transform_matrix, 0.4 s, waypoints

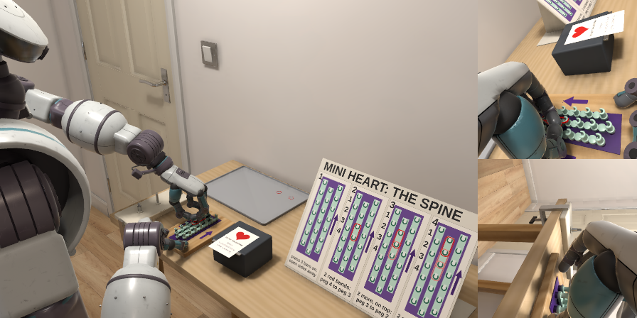R 463 191 29, 76 20 -62, -21 98 7, 43, tips 13 15 151, 21 103 153, 8 55 93. L 552 229 42, -1 -8 -100, -75 66 -5, 0, tips 24 -49 133, 28 -63 135, 9 -56 79. Camera 20 -893 832, 48 76 -44, 83 -55 -5
right matrix: -0.617 -0.208 0.759 0.463 -0.077 0.976 0.205 0.191 -0.783 0.068 -0.618 0.029; gripper: 0.043; thumb: 0.013 0.015 0.151; index: 0.021 0.103 0.153; middle: 0.008 0.055 0.093
left matrix: -0.658 -0.753 -0.007 0.552 -0.750 0.657 -0.077 0.229 0.062 -0.046 -0.997 0.042; gripper: 0.000; thumb: 0.024 -0.049 0.133; index: 0.028 -0.063 0.135; middle: 0.009 -0.056 0.079

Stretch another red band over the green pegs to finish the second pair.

right matrix: -0.635 -0.206 0.745 0.464 -0.096 0.977 0.189 0.190 -0.767 0.049 -0.640 0.014; gripper: 0.040; thumb: 0.025 0.016 0.153; index: 0.026 0.099 0.153; middle: 0.009 0.055 0.093
left matrix: -0.408 -0.913 0.014 0.556 -0.911 0.406 -0.069 0.234 0.057 -0.041 -0.998 0.041; thumb: 0.027 -0.067 0.123; index: 0.032 -0.046 0.123
